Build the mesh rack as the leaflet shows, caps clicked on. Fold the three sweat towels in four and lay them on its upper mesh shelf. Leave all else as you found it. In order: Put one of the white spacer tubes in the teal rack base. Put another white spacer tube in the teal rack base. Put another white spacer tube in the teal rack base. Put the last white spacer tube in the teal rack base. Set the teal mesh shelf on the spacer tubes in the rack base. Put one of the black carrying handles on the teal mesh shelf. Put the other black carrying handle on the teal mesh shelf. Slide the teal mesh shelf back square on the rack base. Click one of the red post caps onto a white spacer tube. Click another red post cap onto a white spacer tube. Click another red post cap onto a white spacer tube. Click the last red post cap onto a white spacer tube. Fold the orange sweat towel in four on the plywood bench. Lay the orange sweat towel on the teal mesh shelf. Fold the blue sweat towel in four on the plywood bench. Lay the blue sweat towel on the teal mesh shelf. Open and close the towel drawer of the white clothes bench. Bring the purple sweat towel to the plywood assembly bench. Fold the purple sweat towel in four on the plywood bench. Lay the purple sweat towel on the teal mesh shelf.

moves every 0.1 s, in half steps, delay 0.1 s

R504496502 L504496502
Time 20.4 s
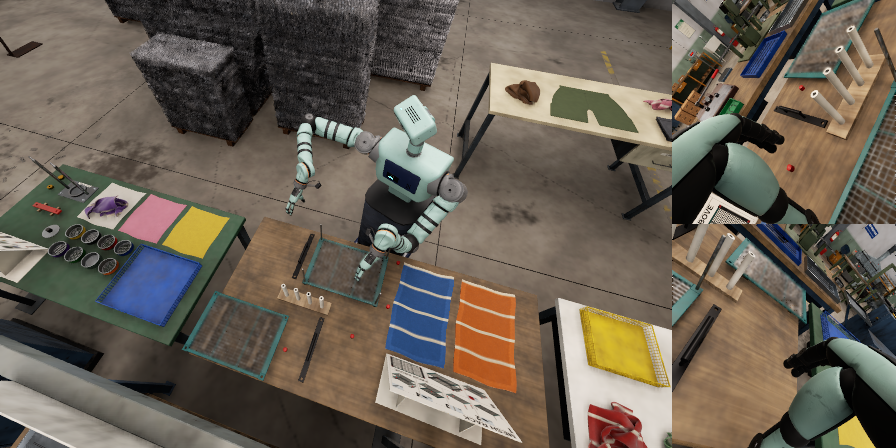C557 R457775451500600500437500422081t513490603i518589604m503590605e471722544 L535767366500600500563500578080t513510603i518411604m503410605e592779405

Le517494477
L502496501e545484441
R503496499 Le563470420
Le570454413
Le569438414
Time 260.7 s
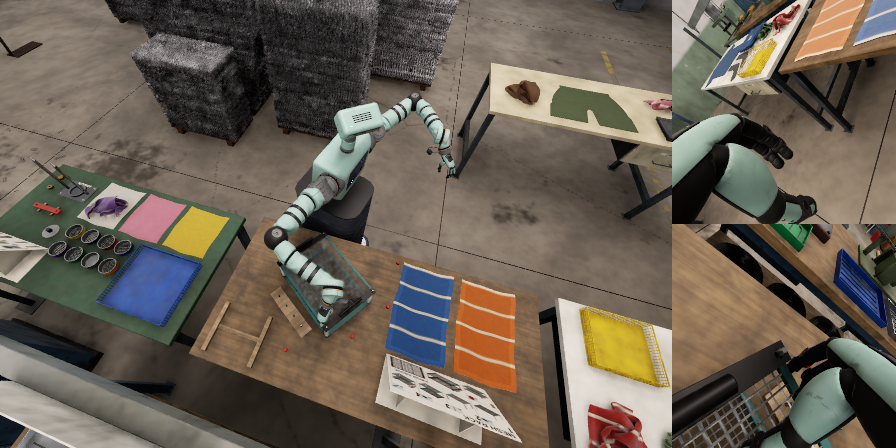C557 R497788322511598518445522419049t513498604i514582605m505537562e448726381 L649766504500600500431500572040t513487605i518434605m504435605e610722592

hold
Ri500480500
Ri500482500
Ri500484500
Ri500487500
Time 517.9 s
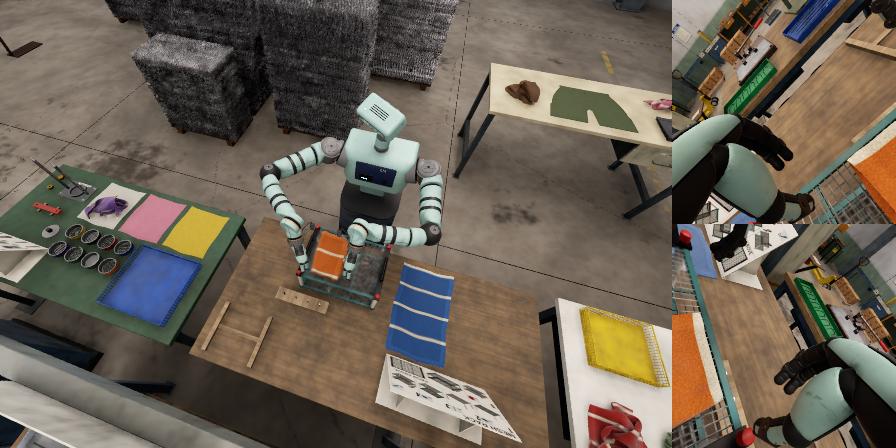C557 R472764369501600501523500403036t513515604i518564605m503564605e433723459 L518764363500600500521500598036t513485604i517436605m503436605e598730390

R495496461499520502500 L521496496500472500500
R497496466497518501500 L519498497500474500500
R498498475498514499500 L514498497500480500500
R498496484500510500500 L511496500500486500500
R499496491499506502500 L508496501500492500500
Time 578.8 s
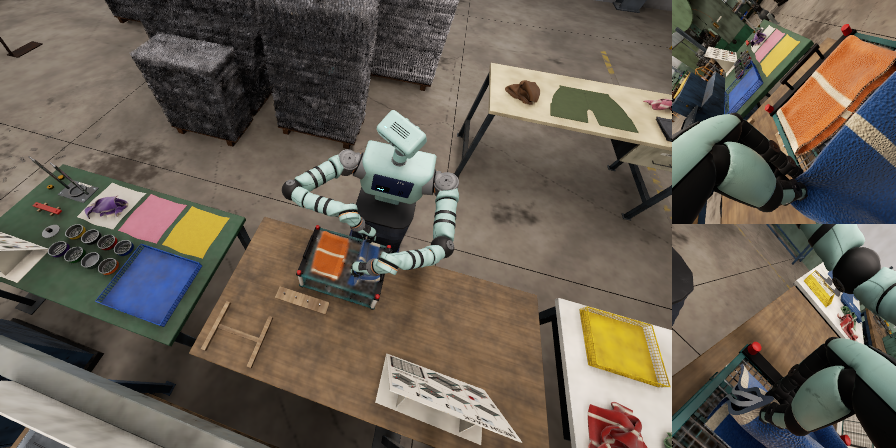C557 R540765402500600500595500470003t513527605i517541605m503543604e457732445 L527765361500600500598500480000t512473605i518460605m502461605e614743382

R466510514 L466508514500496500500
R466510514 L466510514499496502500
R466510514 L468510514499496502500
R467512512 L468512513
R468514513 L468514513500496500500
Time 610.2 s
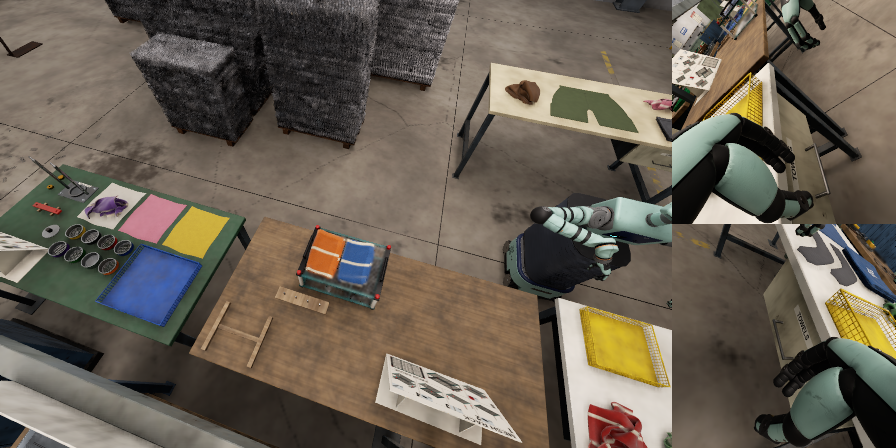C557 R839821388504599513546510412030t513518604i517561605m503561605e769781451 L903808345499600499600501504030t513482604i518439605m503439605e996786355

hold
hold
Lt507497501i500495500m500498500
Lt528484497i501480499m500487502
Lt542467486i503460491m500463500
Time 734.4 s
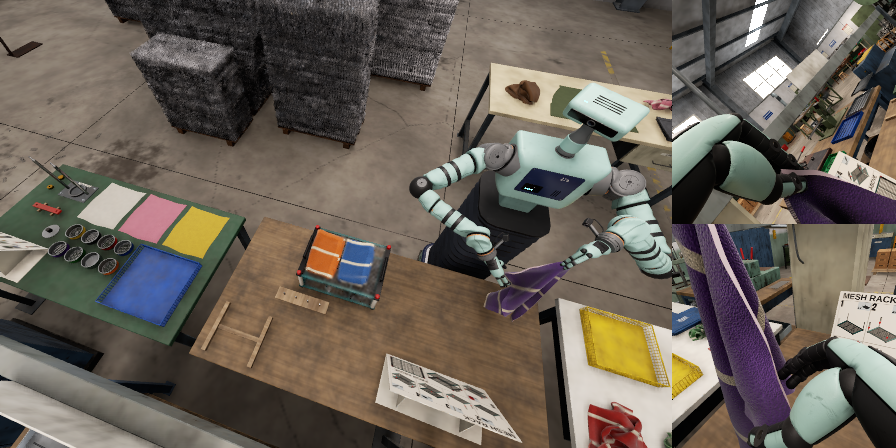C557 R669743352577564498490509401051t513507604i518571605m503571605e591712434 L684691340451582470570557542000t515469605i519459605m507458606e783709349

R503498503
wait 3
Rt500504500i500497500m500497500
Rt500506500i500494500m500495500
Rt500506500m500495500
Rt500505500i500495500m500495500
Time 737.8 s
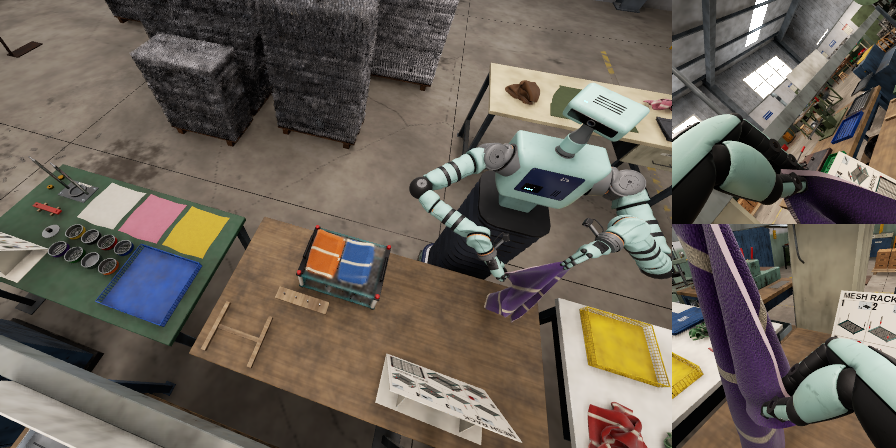C557 R670743352577564498491509401000t513531606i517543606m502540606e591712434 L684691340451582470570557542000t515469605i519459605m507458606e783709349

Rm503491495
hold
hold
hold
hold
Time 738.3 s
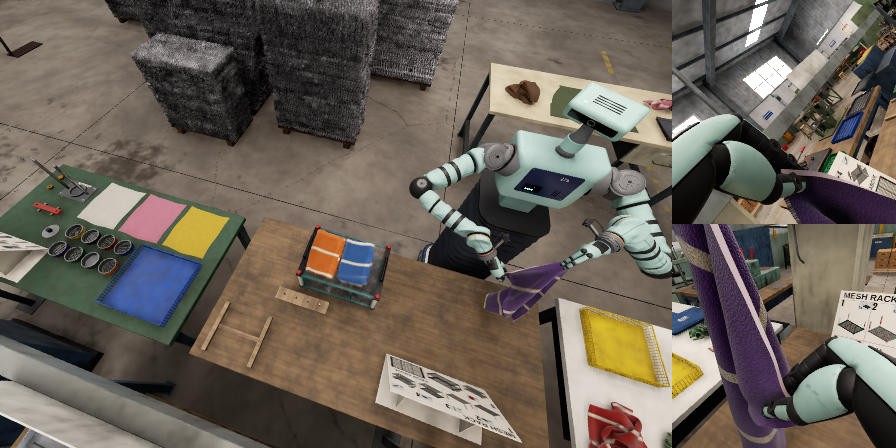C557 R670743352577564498491509401000t513531606i516543606m502540606e591712434 L684691340451582470570557542000t515469605i519459605m507458606e783709349

hold
hold
hold
hold
hold
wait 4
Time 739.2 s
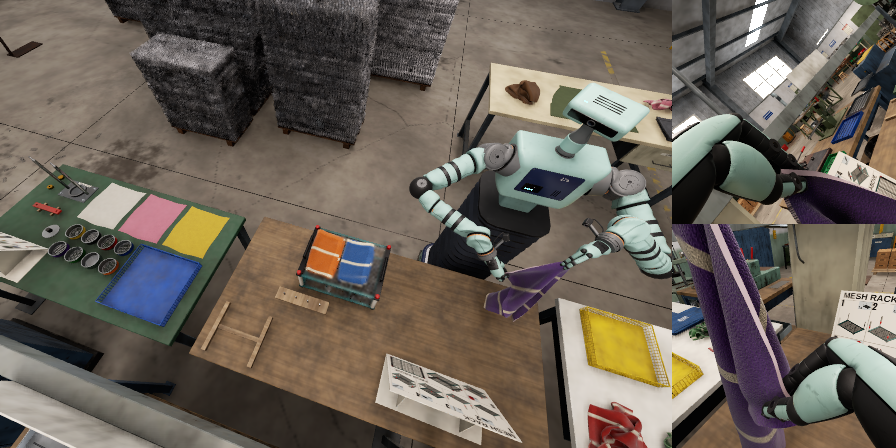C557 R670743352577564498491509401000t513531606i516543606m502540606e591712434 L684691340451582470570557542000t515469605i519459605m507458606e783709349

hold
hold
hold
hold
hold
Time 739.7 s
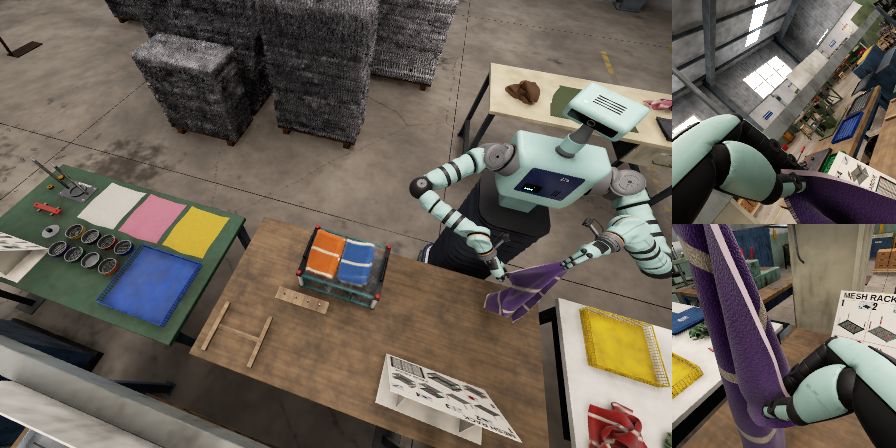C557 R670743352577564498491509401000t513531606i516543606m502540606e591712434 L684691340451582470570557542000t515469605i519459605m507458606e783709349

hold
hold
hold
R494484489495504507500 L509490484501496503500
R487470475491506516500 L514484467502492505500
R486464472489508519500 L516482463502492505500
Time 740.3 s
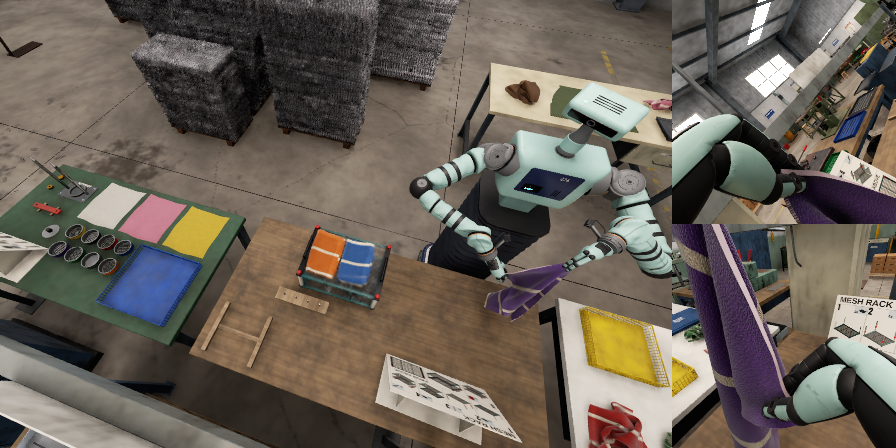C557 R668741350574567495488506401000t513531606i516543606m502540606e591711433 L685690337451582470569558544000t515469605i519459605m507458606e783709349

R486464472490508518500 L518484464501492507500
R486464472490508518500 L517486466501492507500
R485464474488508517500 L517486466502492505500
R485464474488508517500 L516486468502492505500
R484464476490508518500 L514486467502492505500
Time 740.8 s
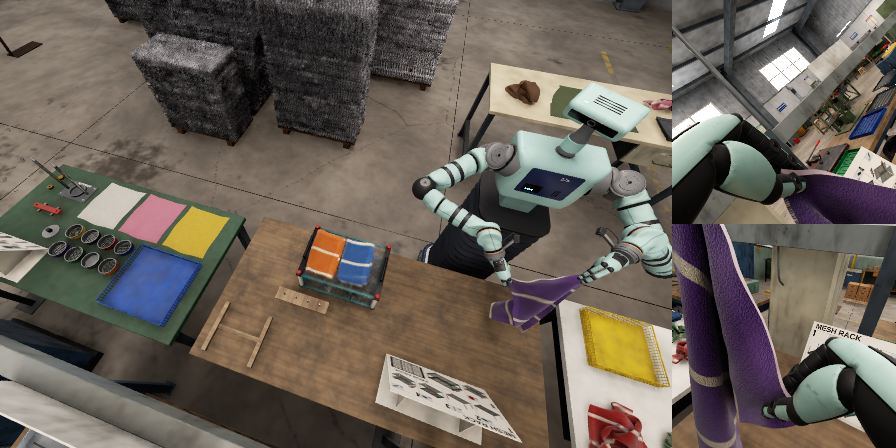C557 R663732341561577483481494402000t513531606i516543606m502540606e592706428 L689687327449580468562560550000t515469605i519459605m507458606e786709350

R484464476490508518500 L514488467502492505500
R487464475491508516500 L515490470501492507500
R487464475491508516500 L515492470501492507500
R487462475491508516500 L515494470502492505500
R487462475491508516500 L514494471502492505500
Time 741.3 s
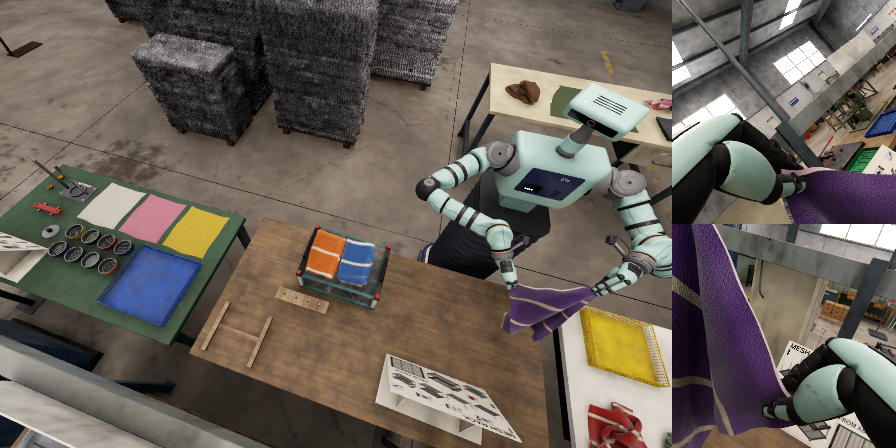C557 R658723333546584472476482405000t513531606i516543606m502540606e593701423 L692685317446577466554562556000t515469605i519459605m507458607e788709350

R488462477491508516500 L514494471502492505500
R488462477491508516500 L512494472502492505500
R489462476489506515500 L512494472502492505500
R489462476489506515500 L511494474502494505500
R491462476491508516500 L509494473500494504500
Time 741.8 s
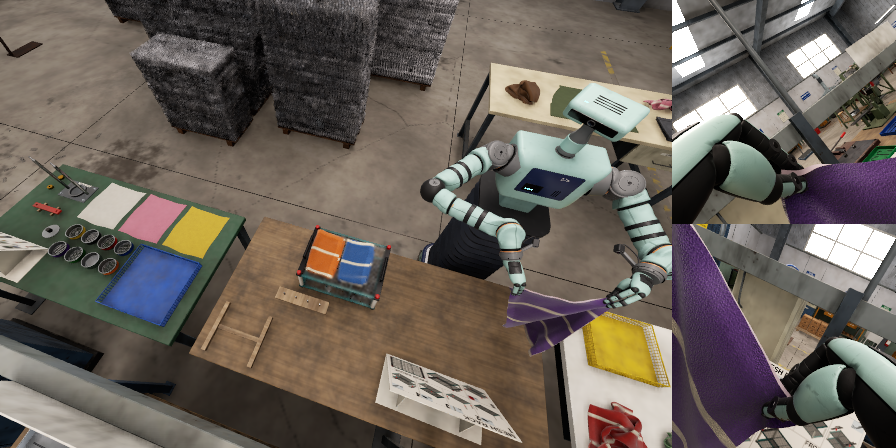C557 R654713326532587462473470409000t513531606i516543606m502540606e595696418 L696684308445576464547563561000t515469605i519459605m507458607e789710351

R491460475491508516500 L509496473500492504500
R491460475491506516500 L509496473502492505500
R493462475491506516500 L508496475502492505500
R493462475491508516500 L507496475502492505500
R493460475490508513500 L507496475502494505500
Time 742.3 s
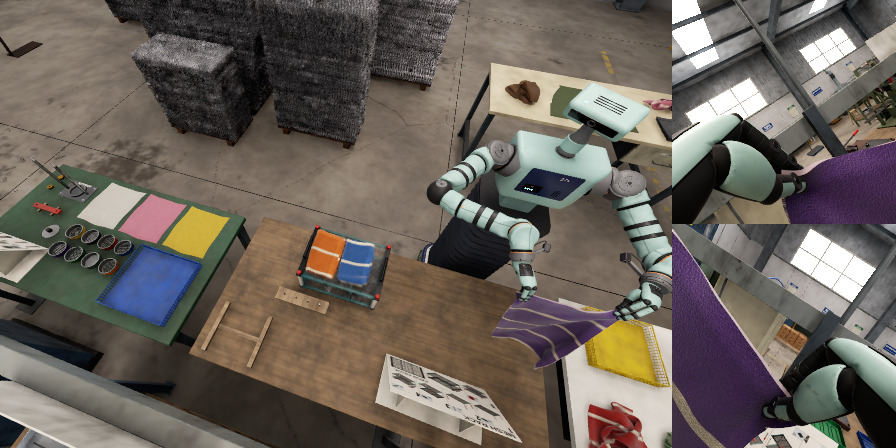C557 R651703317516587454472459413000t513531606i516543606m502540606e599691412 L698684300444574462540564566000t515469605i519459605m507458607e788711351

R496460474490508513500 L506496476502494505500
R496462474491508516500 L504494476502492505500
R496462474491506516500 L505494474499492506500
R494462473491506516500 L504496476499492506500
R496464474491508516500 L502496475502492505500
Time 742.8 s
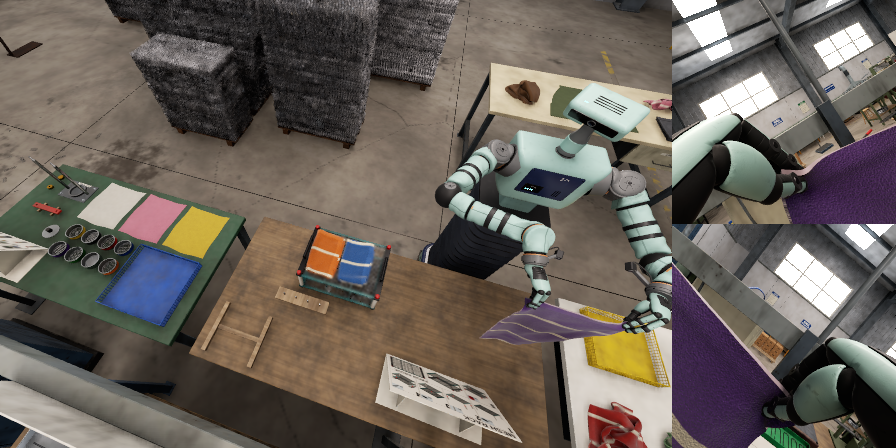C557 R648693309500584446473448419000t513531606i516543606m502540606e604687406 L699683292443571459532565569000t515469605i519459605m507458607e786711351

R497462472489508515500 L502494475502492505500
R498462473489506515500 L502492475502492505500
R498464473491508516500e527480479 L502492475502494505500
R498466475491508516500 L501492478500494504500
R499476487493504510500 L501494487
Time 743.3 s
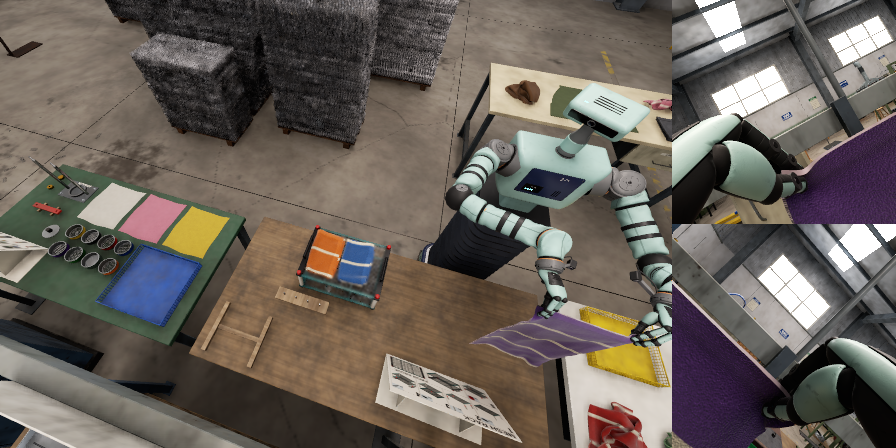C557 R647684300484578440476438425000t513531606i516543606m502540606e611682400 L699682284442570457524565572000t515469605i519459605m507458607e782710350

L503496499500498500500
hold
L500496504
hold
R499498502
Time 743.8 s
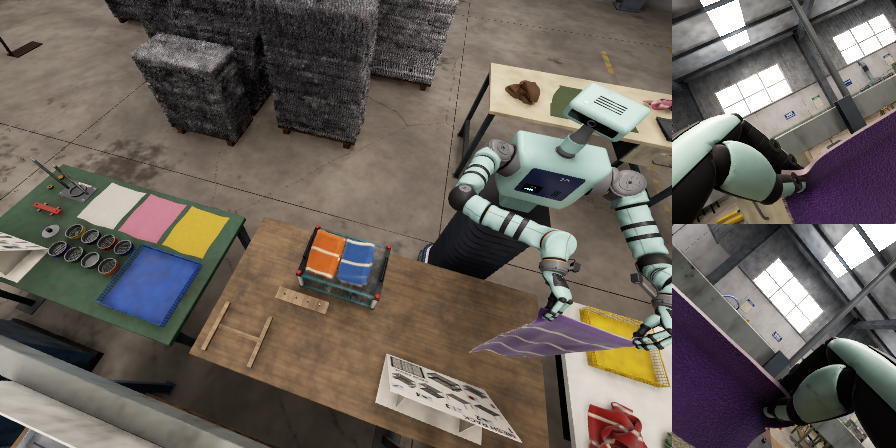C557 R647682299481577439477436427000t513531606i516543606m502540606e612681398 L699682283442569457523565573000t515469605i519459605m507458607e781710350

hold
hold
hold
R500496504
hold
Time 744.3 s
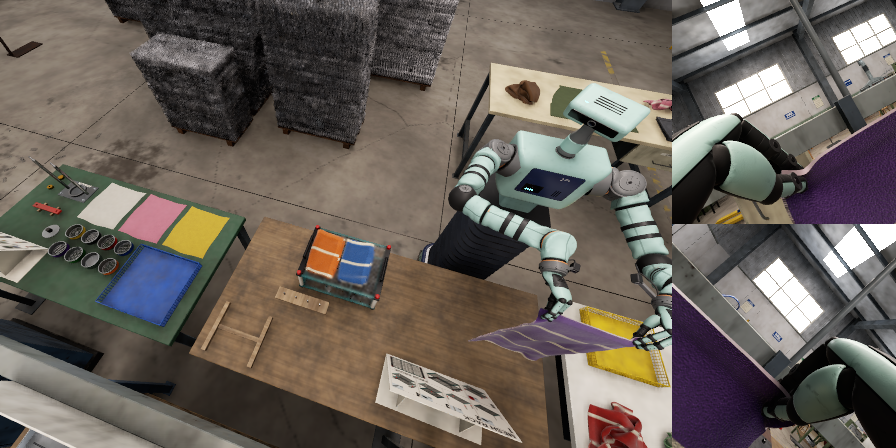C557 R647682299481577439477436427000t513531606i516543606m502540606e613681398 L699682282442569457523565573000t515469605i519459605m507458607e781710350

hold
hold
hold
hold
hold
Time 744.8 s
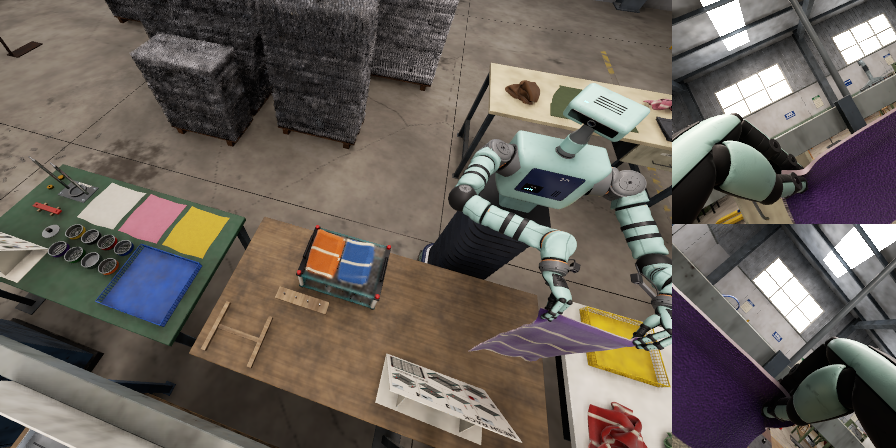C557 R647682299481577439477436427000t513531606i516543606m502540606e613681398 L699682283442569457523565573000t515469605i519459605m507458607e781710350

hold
hold
hold
hold
hold
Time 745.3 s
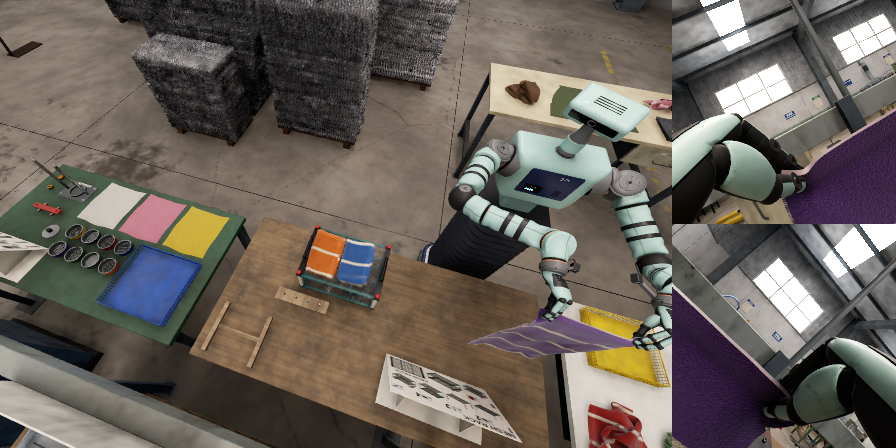C557 R647682299481577439477436427000t513531606i516543606m502540606e613681398 L699682283442569457523565573000t515469605i519459605m507458607e781710350

hold
hold
hold
hold
R500498504 L501498503
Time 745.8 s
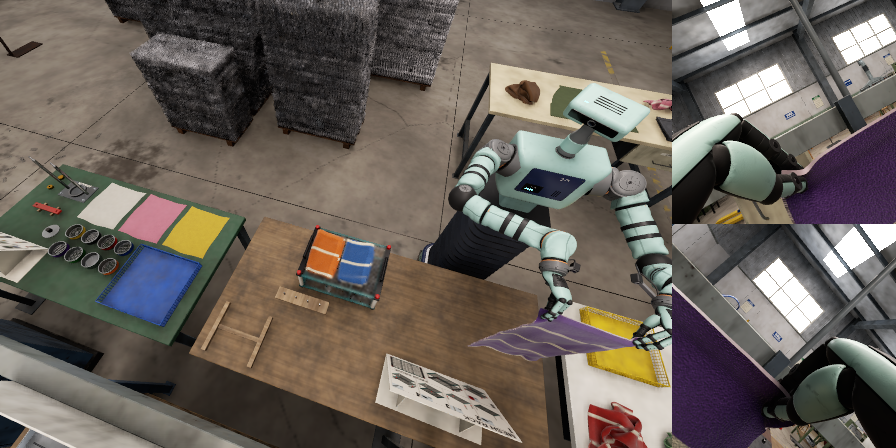C557 R647682299481577439477436427000t513531606i516543606m502540606e613681398 L699682283442569457523565573000t515469605i519459605m507458607e781710350

R501508503e505536493 L501508503e491516501
R499522502e510572487 L501524503e489534500
R497538501e512588488 L501538503e492546499
R499548502e512590488 L500546500e494552499
R499540502e511578490 L500540500e494548498
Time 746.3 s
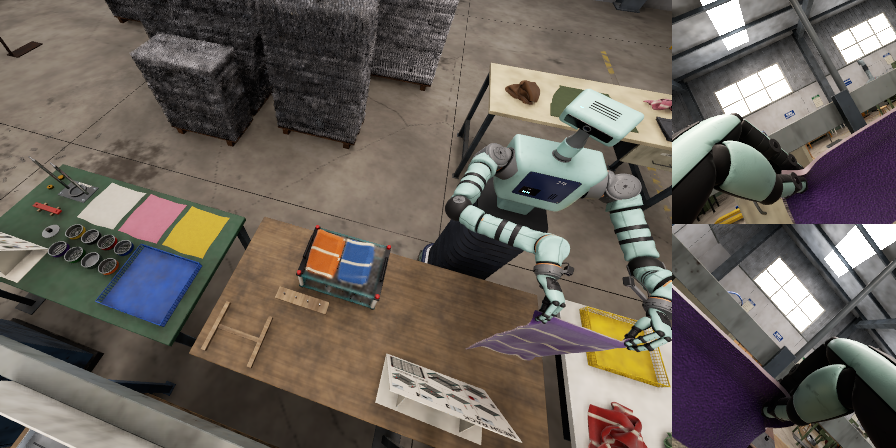C557 R647689299481577439477436427000t513531606i516543606m502540606e614694396 L699689282442569457523564573000t515469605i519459605m507458607e780717350

R499536502e511572490 L501536503e495546496
R500536504e511568490 L502534505e495544496
R500534504e511564490 L502534505e495542496
R500530504e511558490 L500530504e494538493
R501534503e511562490 L501534503e494542493
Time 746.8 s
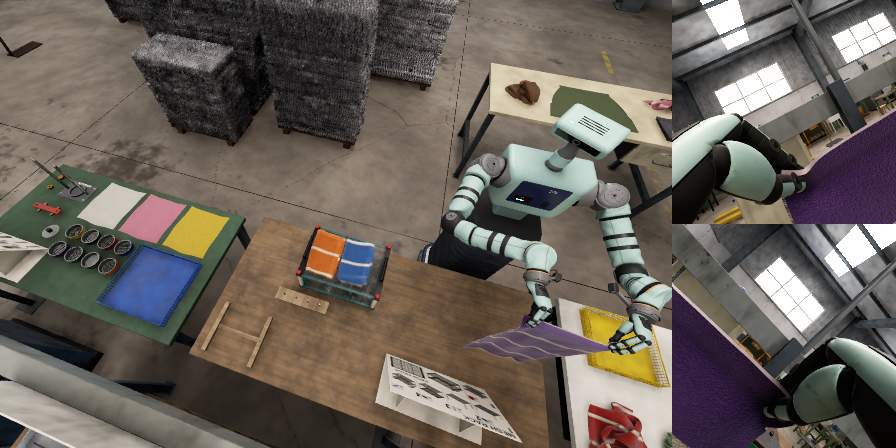C557 R647701298481577439477436427000t513531606i516543606m502540606e617715394 L699701282442569457523565573000t515469605i519459605m507458607e779730349

R501534503500500500500e514564488 L501534503e494542493
R499530502e514562487 L501532503e494540493
R500532504e516566487 L501530503e495540491
R499530506e522572485 L500528504e493542491
R500518504e528566481 L502518505e492536488
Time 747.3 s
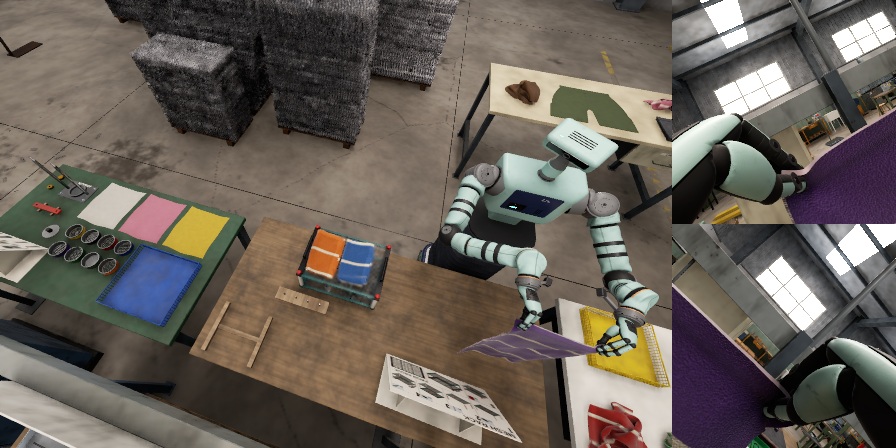C557 R647712298481577439477436426000t513531606i516543606m502540606e620733391 L699712282443569457523564573000t515469605i519459605m507458607e779743348

R502504505e529546484 L502504505e494518493
Re518520493
L502494505
hold
hold
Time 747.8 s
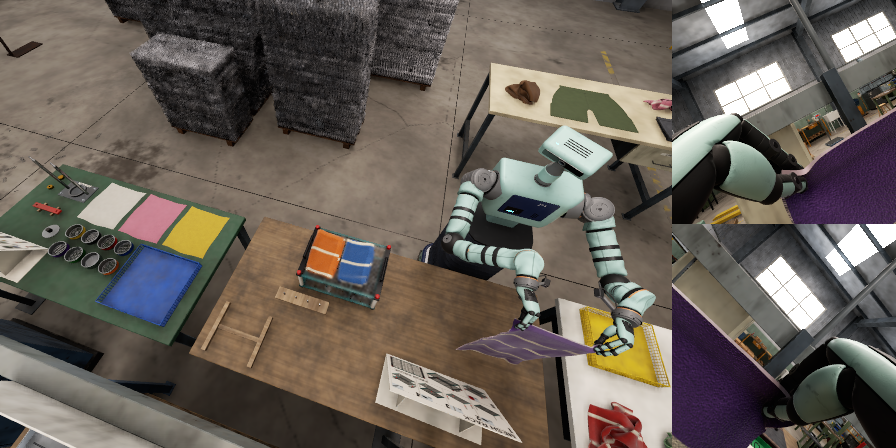C557 R647713299481577439477436427000t513531606i516543606m502540606e626743387 L699713283442569457523565573000t515469605i519459605m507458607e778747346

hold
R497500501
hold
hold
hold
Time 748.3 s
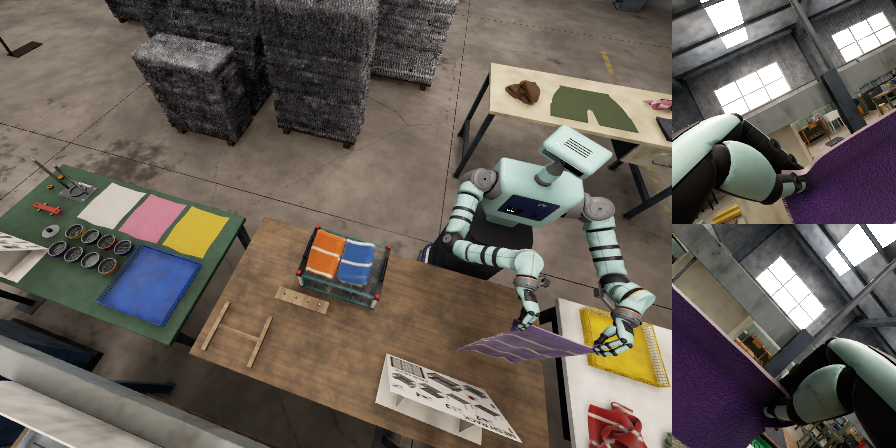C557 R647713299481577439477436427000t513531606i516543606m502540606e626743387 L699713282442569457523565573000t515469605i519459605m507458607e778747346

hold
hold
hold
hold
hold
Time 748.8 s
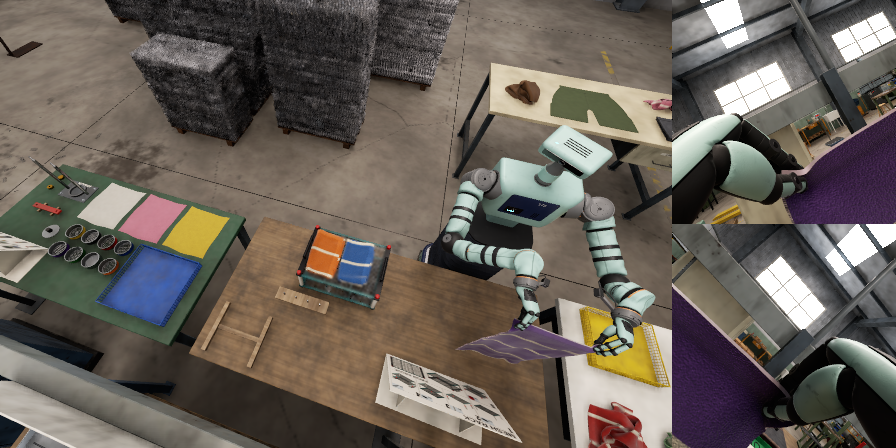C557 R647713299481577439477436427000t513531606i516543606m502540606e626743387 L699713282442569457523565573000t515469605i519459605m507458607e778747346

hold
hold
hold
hold
hold
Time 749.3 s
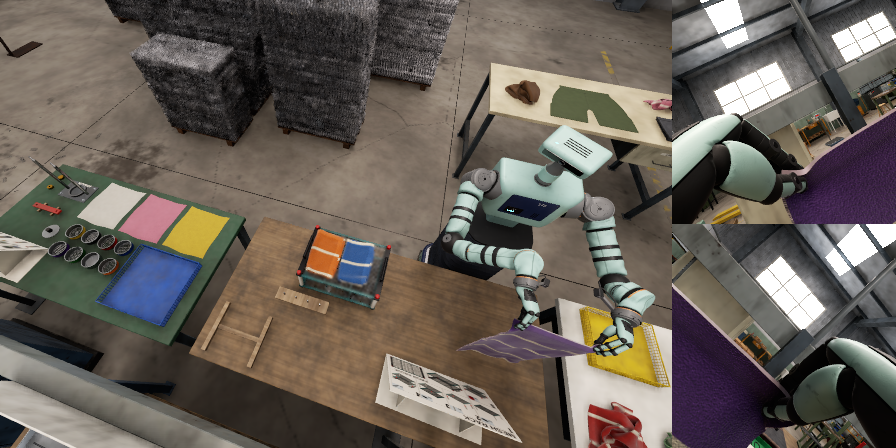C557 R647713299481577439477436427000t513531606i516543606m502540606e626743387 L699713282442569457523565573000t515469605i519459605m507458607e778747346

hold
R500514500503500499500 L498514499504500500500
R500532496505500498500 L496532498507500499500
R500536496508500497500 L496536498508500497500
R500532500508500497500 L497532501510500498500
R502528510508500497500 L502528510511500496500
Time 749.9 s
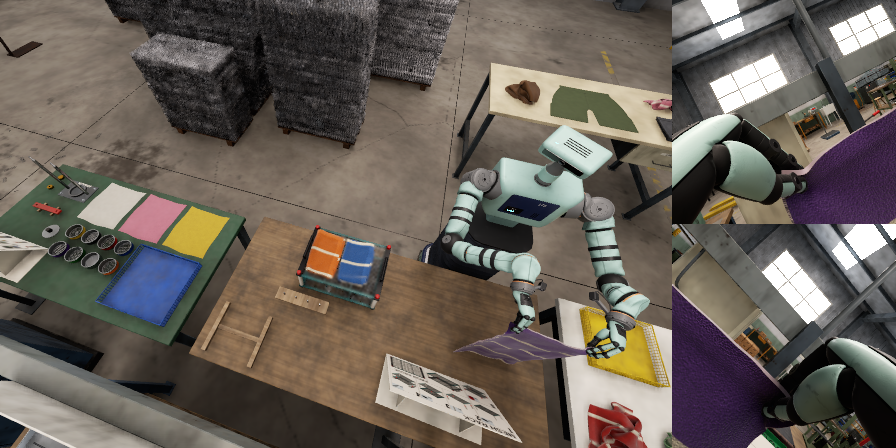C557 R647720298482580443476440424000t513531606i516543606m502540606e626745388 L698720282443572461524560576000t515469605i519459605m507458607e777750347

R507524520510500498500 L507526520511500496500
R509522530512500497500 L509522530511500496500
R509522534512500497500 L509520534512500497500
R510520533511500496500 L510522533512500497500
R509520530511500496500 L509520530511500496500
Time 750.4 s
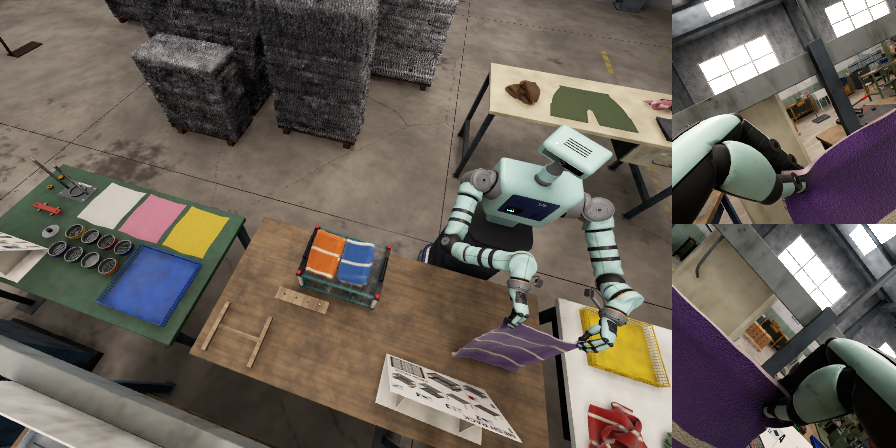C557 R649728304485586451474449418000t513531606i516543606m502540606e628751390 L700728288446578469525551582000t515469605i519459605m507458607e780753348

R509520530510500498500 L509520530511500496500
R509520530510500498500 L508520532511500496500
R508520532511500496500e506514507 L508520532511500496500
R508520532512500497500 L509520530510500498500
R509520530512500498500 L509520530510500498500
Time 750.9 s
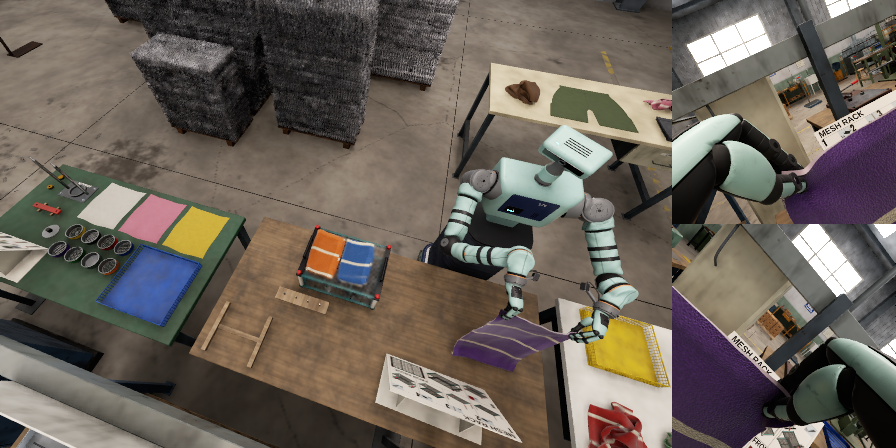C557 R651735312488591459473458414000t513531606i516543606m502540606e630757392 L703735296448582476527542587000t515469605i519459605m507458607e783756350

R509522530510500498500 L509522530511500496500
R507522529511502496500 L507522529511500496500
R507522529511500496500 L507522529511500496500
R507522529510500498500 L509522530511500496500
R509522530510500498500 L509520530510500498500
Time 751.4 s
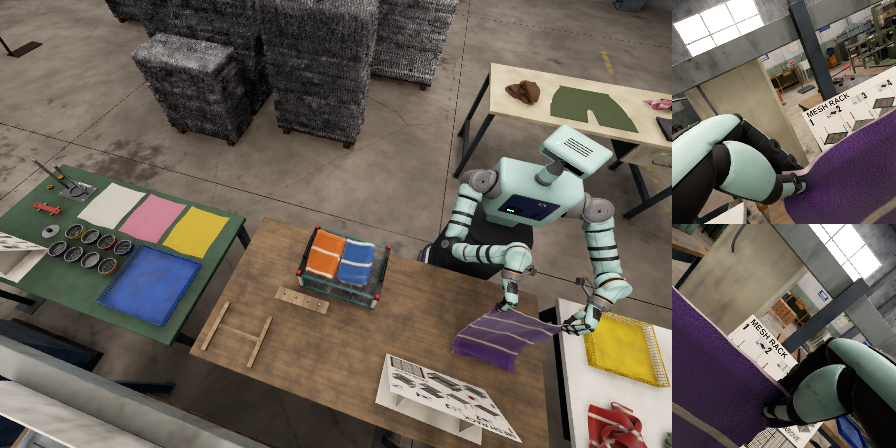C557 R654742320491594468472467410000t513531606i516543606m502540606e634763394 L705742304451586484527532591000t515469605i519459605m507458607e787759353

R509522530511500496500e503512508 L509520530510502498500
R508522527512500497500e491506507 L507522529511502496500
R508522527512500498500e499510508 L507522529511500496500
R507522529510500498500e500512511 L507522529511500496500
R507522529511500496500e493510510 L507522529512500497500
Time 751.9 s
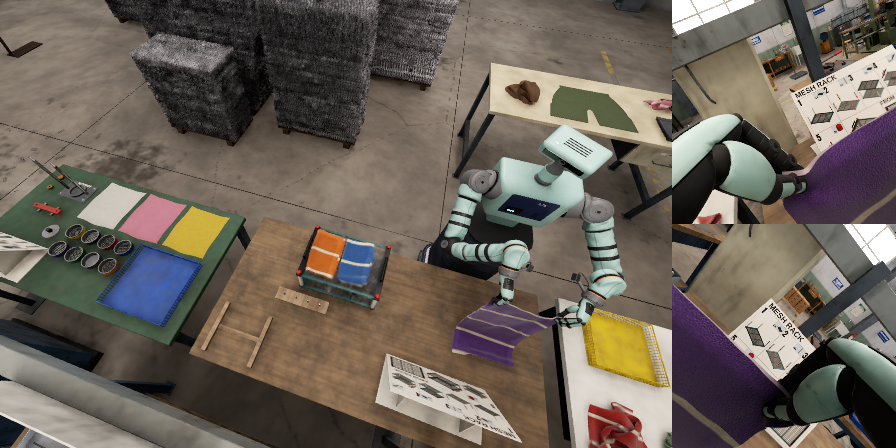C557 R656749328493597478471477407000t513531606i516543606m502540606e635767396 L708749312454588493529523593000t514469605i519459605m507458607e790761355

R507522529511500496500e501512509 L509522530512500497500
R507520529511500496500e502512510 L510522528511500496500
R509522530511500496500e496508509 L507520529511500496500
R509522530512500498500e500512511 L507522529511500496500
R507522529512500498500e501510509 L507522529510500498500
